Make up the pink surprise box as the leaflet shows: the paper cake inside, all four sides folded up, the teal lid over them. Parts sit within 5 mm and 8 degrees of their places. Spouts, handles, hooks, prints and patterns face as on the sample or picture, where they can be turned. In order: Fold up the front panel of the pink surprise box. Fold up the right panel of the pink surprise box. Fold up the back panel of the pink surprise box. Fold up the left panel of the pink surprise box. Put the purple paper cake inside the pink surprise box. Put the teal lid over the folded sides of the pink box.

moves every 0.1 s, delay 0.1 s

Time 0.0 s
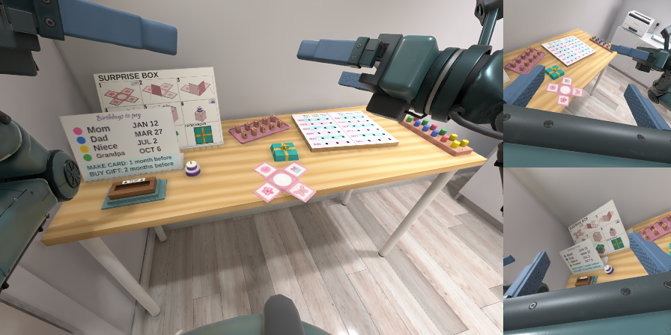C540 R526523331438508578573544553110e605578277 L474510311572529563567496426110e415559310

hold
B500499501
B499497504
B499494507
B499490511
B498487514
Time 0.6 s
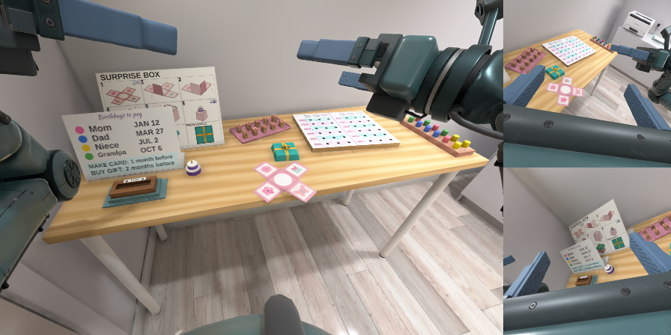C540 R526523331438508578573544553110e605578277 L474510311572529563567496426110e415559310

B497485518
B497482521
B497479524
B497476527
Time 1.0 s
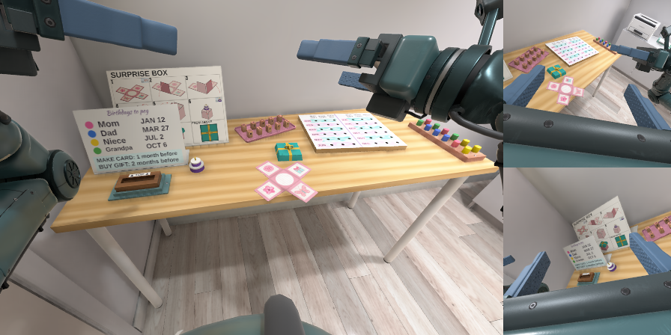C540 R526523331438508578573544553110e605578277 L474510311572529563567496426110e415559310

B496474530
B496472533
B496470535
B496468537
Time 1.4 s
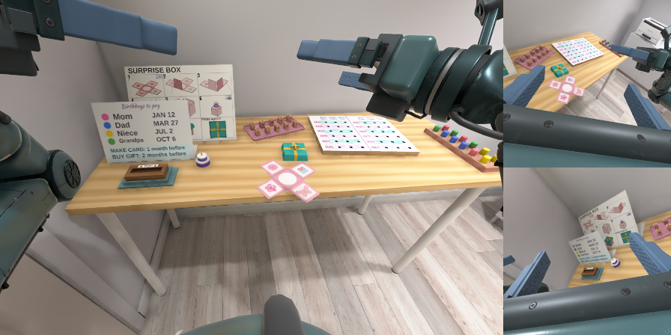C540 R526523331438508578573544553110e605578277 L474510311572529563567496426110e415559310

B495466538
B495464540
B495464542
B495463543
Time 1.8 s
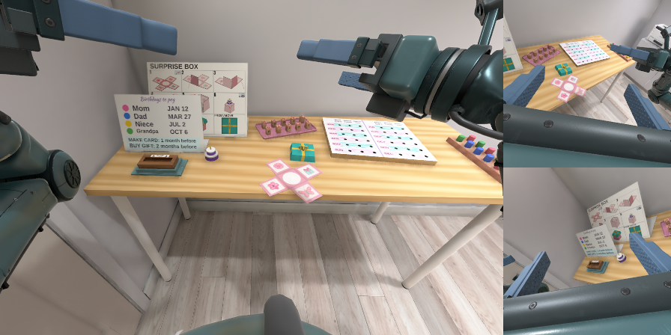C540 R526523331438508578573544553110e605578277 L474510311572529563567496426110e415559310

B495462544
B495461544
B495461544
B495462544
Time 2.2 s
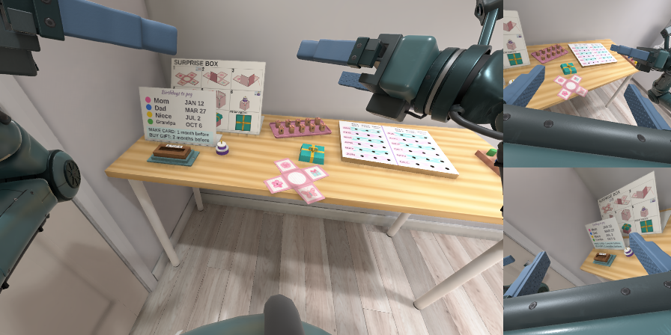C540 R526523331438508578573544553110e605578277 L474510311572529563567496426110e415559310

B495462544
B495463543
B495463543
B495464541
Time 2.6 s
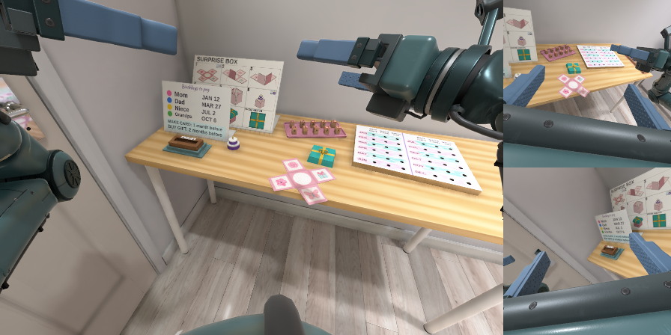C540 R526523331438508578573544553110e605578277 L474510311572529563567496426110e415559310

B495465540
B496467538
B496469535
B496471533
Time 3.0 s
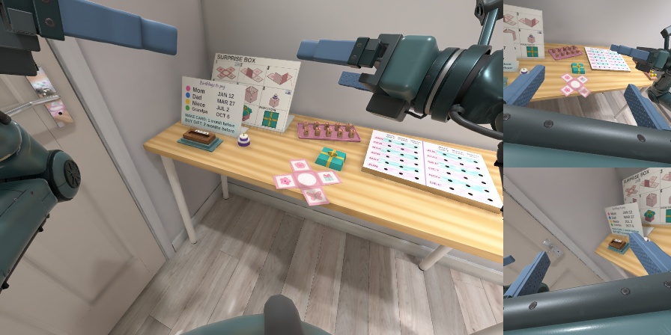C540 R526523331438508578573544553110e605578277 L474510311572529563567496426110e415559310

B496474531
B497476528
B497478525
B497480523
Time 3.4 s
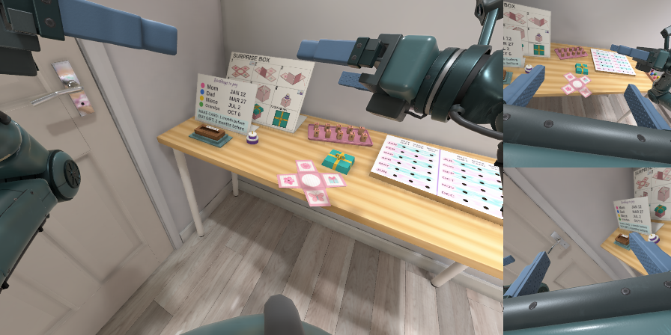C540 R526523331438508578573544553110e605578277 L474510311572529563567496426110e415559310

B497483520
B498487516
B498490512
B499492508
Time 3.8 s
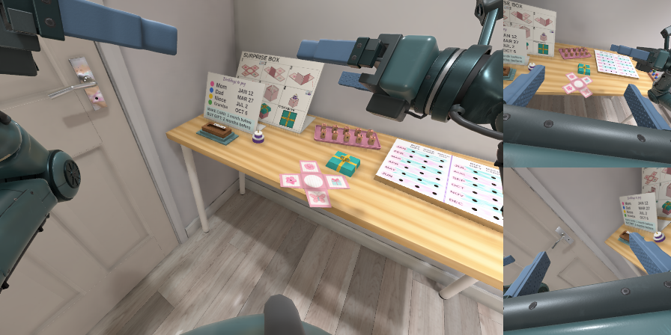C540 R526523331438508578573544553110e605578277 L474510311572529563567496426110e415559310

B499495505
hold
hold
hold
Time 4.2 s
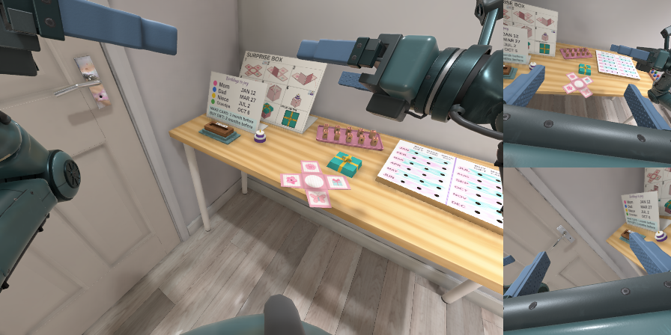C540 R526523331438508578573544553110e605578277 L474510311572529563567496426110e415559310

hold
R502506500499498497460 L506508505500502502460e493508495
R504514501498496493460 L512518511499503504460e485516490
R507522502497493490460 L518527518498505505460e479520484
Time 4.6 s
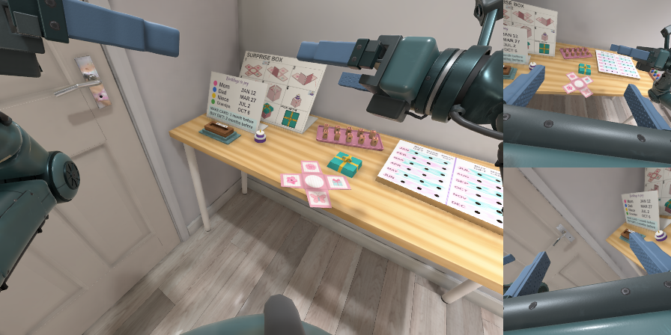C540 R527524331437509577573543554108e606577276 L475511312573530562566496425107e414560309

R508527502495491487460 L522534522498507506460e478522481
R509529502495490486460 L524538524498508507460e489522485
R509530501495490486460 L525538525498508508460e504522493
R509531501495491486460 L525538525498507508460
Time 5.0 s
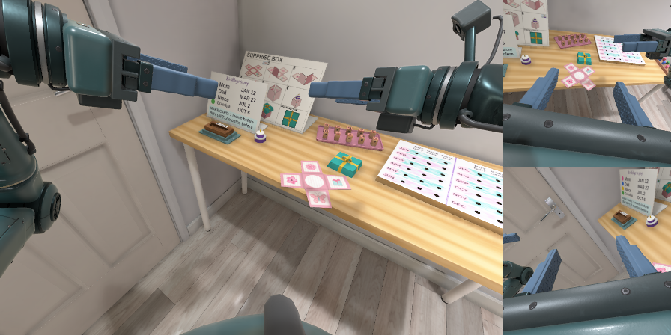C540 R530535332431526568572533561072e612576270 L484526321575539554559500419071e406569303

R509530502495491485460 L525538524498507508500
R509530501495490485460 L525538524497508507500
R509530501495490486460 L525538525497508507500
R509531501495491486464 L525538524498507508500
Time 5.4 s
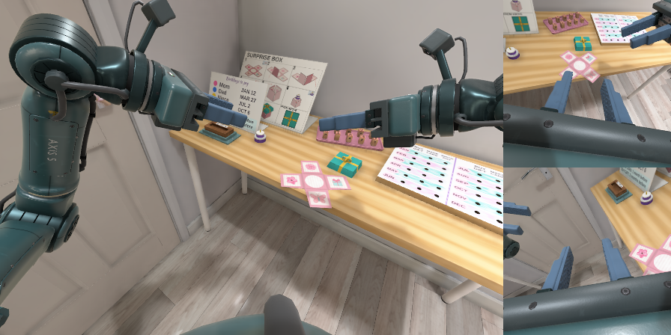C540 R534549332430546555569522569036e616574267 L496543332575550544549503413035e411577301

R509530502496491486500 L524537524498507508500
R509530502496491486500 L524537524498507507500
R509530501495491485500 L525537524498507507500
R509530501495490485500 L525537524498508508500
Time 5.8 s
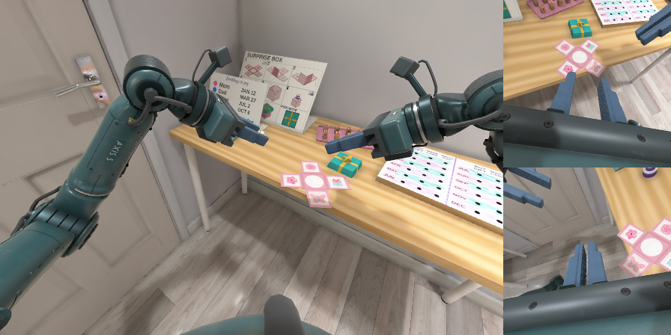C540 R538562333435563542562513577000e616572267 L507560343573560533538505408031e418581303

R509530501495490486500 L524537524498508508500e525502507
R509531501495491486500 L524537524498507507500
R510531501495491485500 L525537524498507507500
R510531501495491485500 L525536524498507507500
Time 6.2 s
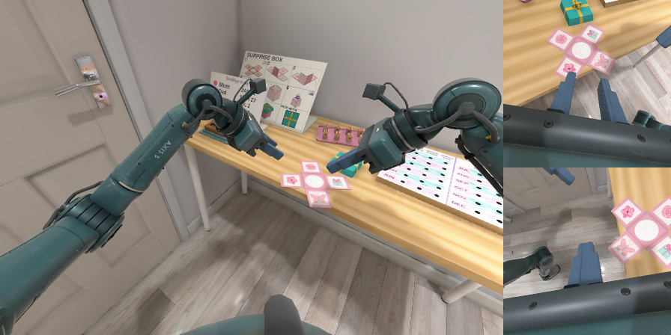C540 R542576333445579527552507585000e614571270 L518577353569569523526506404031e428581306

R509530501496491486500 L524536524498507507500
R509530501496491486500 L521534521498507507500
R509530501495491486500 L517531516499506507500
R507528500495491486500 L511524509499505506500
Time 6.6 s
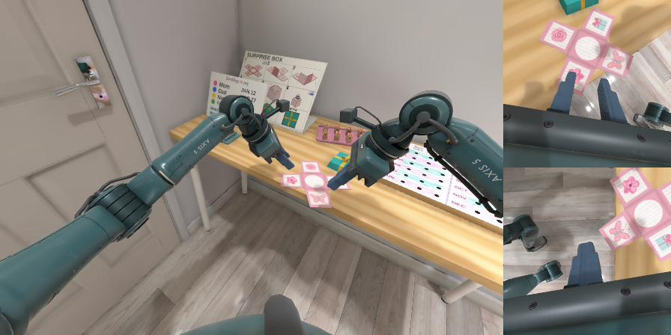C540 R547590333462591514540503592000e612570274 L528593363562577512514505401031e441578309

R505524500496491486500 L504516503499504504500
R502518500496492488500 L501508501
R500511500497495492500
R500505500499498496500
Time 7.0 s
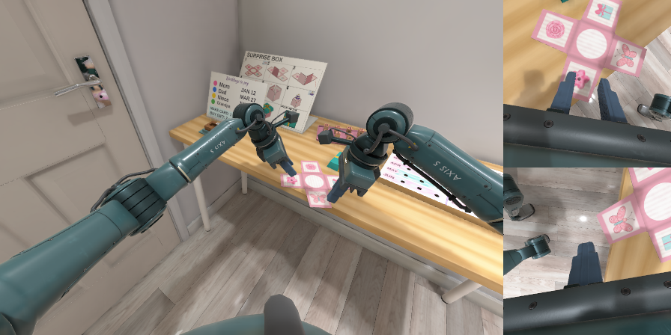C540 R549601333480598503528503596000e607570279 L531601366558581508508504400031e447576310

R500502500
hold
hold
R501508502499498497500 L502510503499504504500
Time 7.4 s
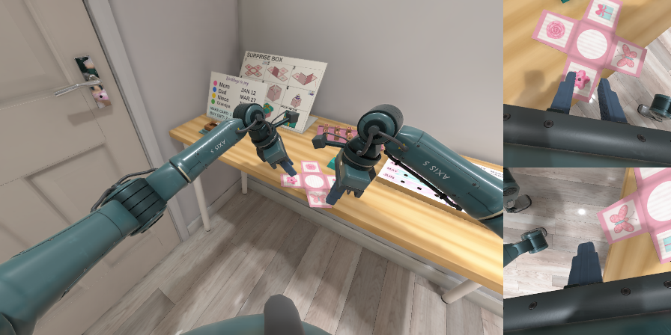C540 R549602333483599501526503597000e606569280 L531601366558581508508504400031e447576310

R502516504498496494500 L503521505497508508500
R502519505497495493500 L505524506497509509500
R502519505498495493500 L504523505498508509500
R502519505498495493500 L502520503499505506500
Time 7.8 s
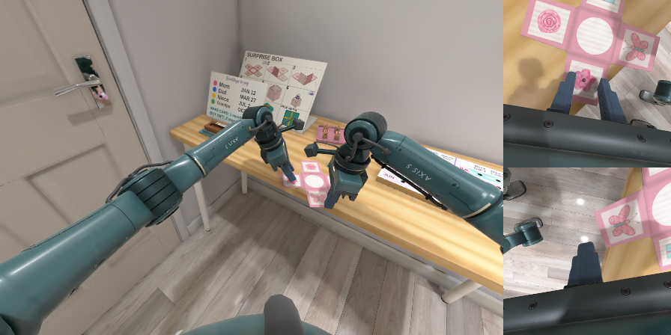C540 R549609335492600497520504598000e603570282 L532610368548587499496501400031e456571311

R502518505498495494500 L500516501
R501515503499497496500 L499509500
R501513502
R501508501 L499508500499500501500
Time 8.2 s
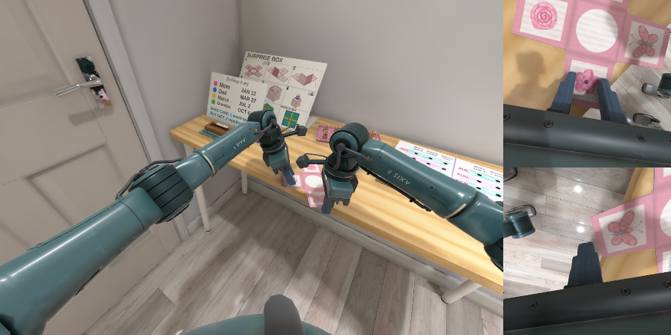C540 R550616337499600495515505599000e600571285 L533613369546589498493501400031e461568311

R500503501500500500500
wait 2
R500500500
hold
R501500503
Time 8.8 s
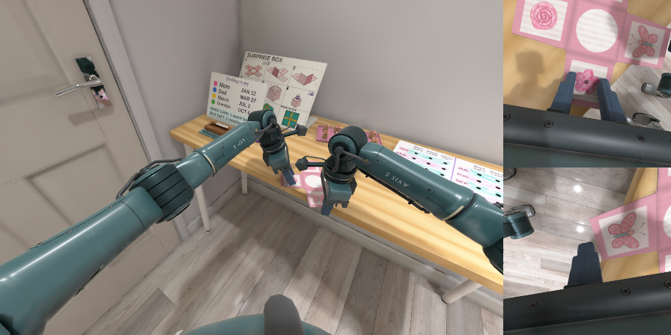C540 R550618337499600495515505599000e600572285 L533613369546589497493501400031e462568311

R501501508
R501500509500501504500
R500499505502501512500
R500499503503501517500e514510484
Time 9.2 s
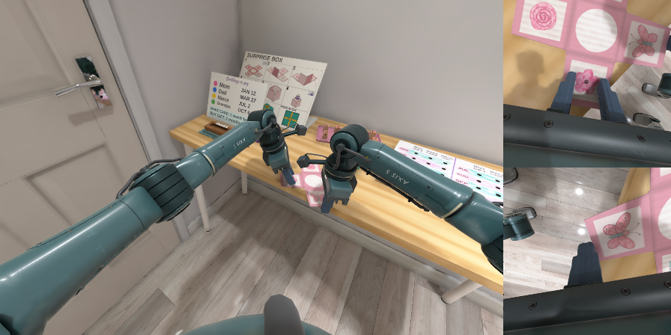C540 R551617339495600495515506599000e599572285 L533613370546589498493501400031e462568311

R500498503503501519500
R500496503505501519500
R500492503507501518500
R500488505511500515500
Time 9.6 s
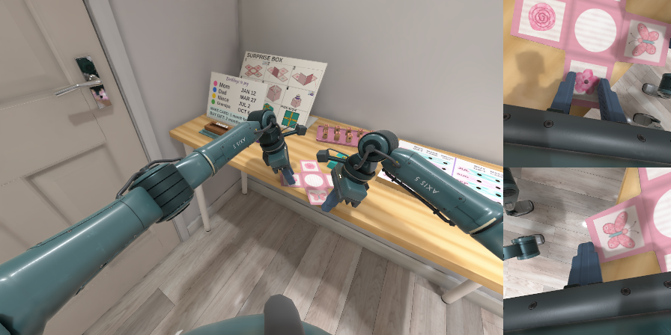C540 R551616339467595502515504599000e606576277 L533613370546589498494501400031e461568311

R500484509515499511500
R500482513518499507500
R501483516519500506500
R501485520518499506500
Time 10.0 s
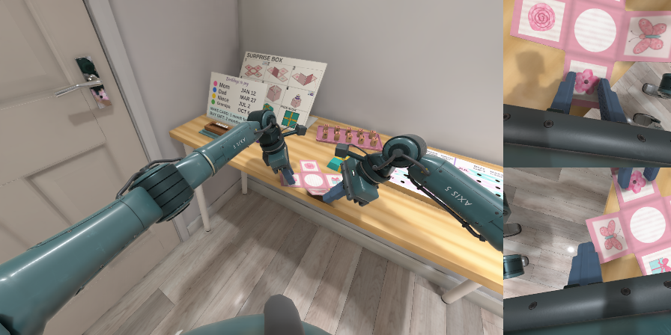C540 R551609343454586522515483597000e612577269 L533613370546589498494501400031e461568311

R501488523518498506500
R502492526518498505500
R502495528518498505500
R501501529517497506500
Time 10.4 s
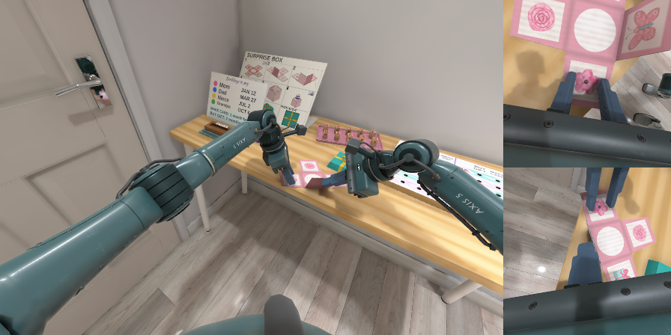C540 R551604354446573543514458590000e614579265 L533613370546589498494501400031e461568311

R501507530515495508500
R499511526507495507500
R495510520496498504500
R493510514488500502500
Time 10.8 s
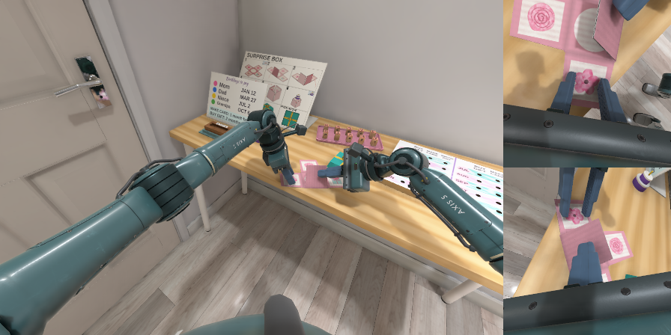C540 R551607365437560549514446583000e609584267 L533613370546589498493501400031e461568311

R496514509485500501500
R499515505484500500500
R500513502484500500500
R500508501488500501500
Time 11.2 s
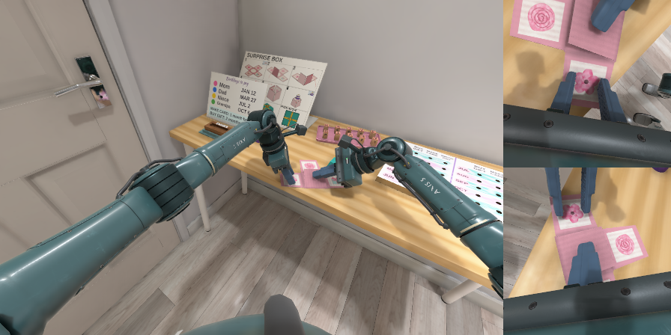C540 R550612369436568535515467593000e602581277 L533613370546589498493501400031e461568311

hold
hold
hold
hold
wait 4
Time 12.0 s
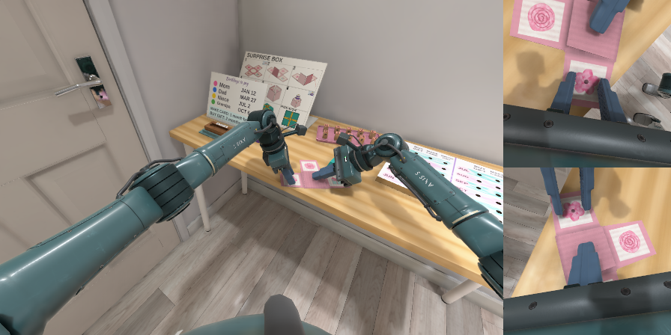C540 R550613369435570530515474595000e600580280 L533613370546589498493501400031e462568311

R500501499499500500500
R500493494495500500500
R500485488492500500500
R499483478490500500500
R498488469487500501500
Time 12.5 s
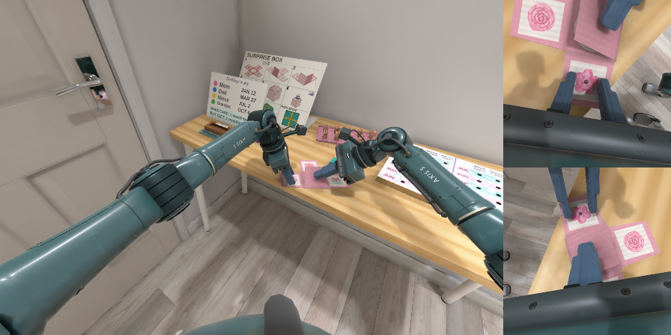C540 R550609365435572524515482597000e601578280 L533613369546589498493501400031e462568311

R498494465487500501500
R500499466489500501500 L500506498
R511501479493500500500 L500497498
R522497493498500501500 L500487498
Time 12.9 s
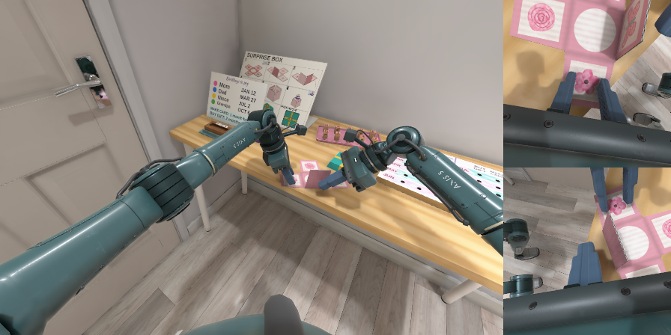C540 R549606350434574511516499599000e607577275 L533613369545589497493501400031e462568311

R521480505500503502500 L501477499
R517466512501507503500 L503473498500500500492
R520480520501510504500 L508468494
R525505525501510504500 L515465490
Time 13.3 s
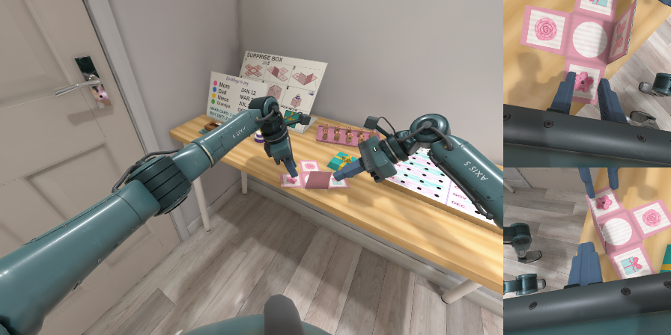C540 R559597353433572516523500597000e611574273 L534603368545589497493500400027e461565312

R520528522501510504500 L524469484e513491499
R512540514501509504500 L529478480
R506534507501507503500 L525493483
R503521503501505502500 L518505488
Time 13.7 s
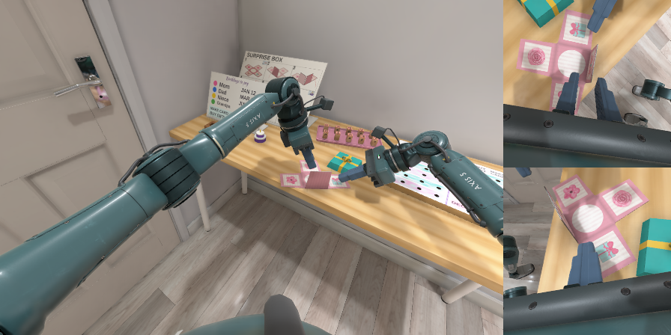C540 R566610361431568527537501593000e609577273 L544591361545589497493500400023e465561312

R501510501501503500500 L509507493
hold
R500500499500500500500
hold
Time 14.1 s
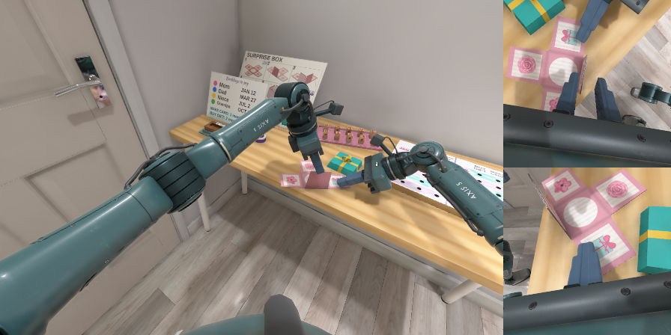C540 R567613361432567530540500592000e609580271 L548593358545589497493500400023e468562311

L500501501500500499500
L500506502500499493500
L499512503501499488500
L498514503501498486500
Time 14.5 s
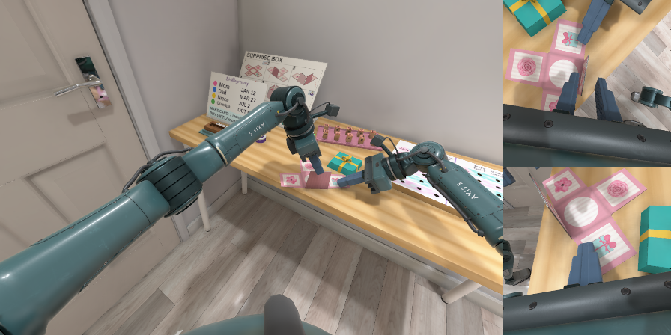C540 R567613361432567530540500592000e609580271 L548595359551586498494501400023e466564311

L499512501501498486500
L500507500501499491500
hold
hold
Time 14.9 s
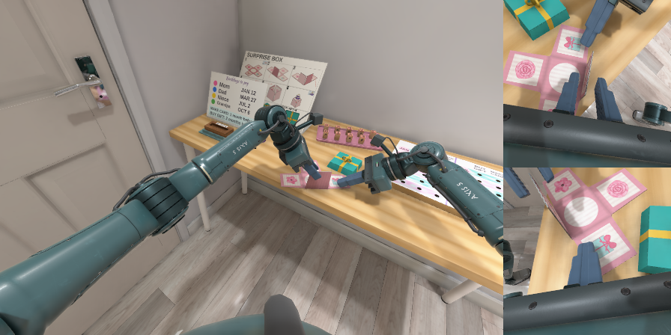C540 R567613361432567530540500592000e609580271 L547599359564577500496503400023e458574309

L500500500500500500476
L500501500
hold
hold
hold
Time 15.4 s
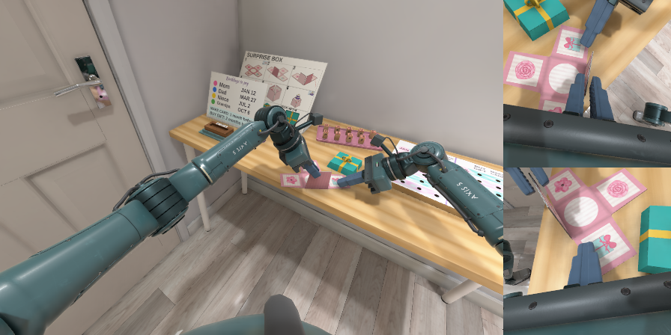C540 R567613361432567530540500592000e609580271 L547599359564576500496503400005e458575309

hold
hold
hold
L498500501500501500500
L488499505500507497500
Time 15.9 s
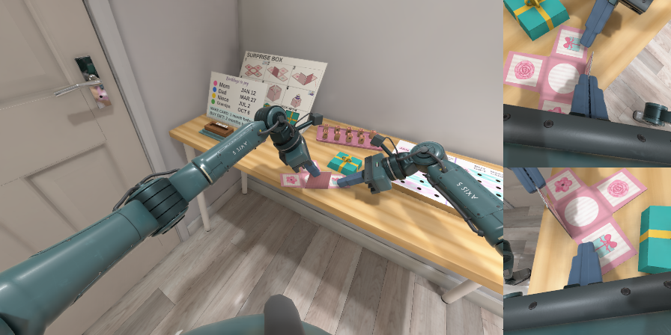C540 R567613361432567530540500592000e609580271 L547599359564576500496503400000e458575309

L478497511499513495500
L473495514499516495500
L474495514499516494500
L479496512499513495500
